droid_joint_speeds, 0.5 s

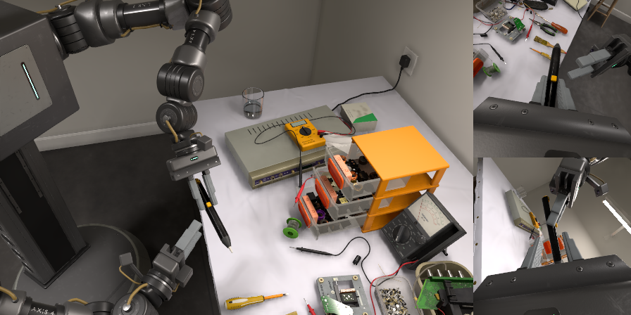R joints 69 13 -118 53 48 46 -161, 610 54 937, -5 99 11, 18 -10 98, 40. L joints 104 33 -116 117 -40 -30 -45, 593 125 953, 59 -34 -73, -50 -87 0, 21. Torso joints 700. Camera 960 -313 1649, -39 60 -70, 84 54 -1

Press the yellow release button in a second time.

[-0.06, 0.28, 0.09, 0.01, 0.12, 0.28, 0.08, 0.12, 0.20, 0.12, -0.01, -0.12, -0.08, 0.18, 0.04, 1.00, 0.000]
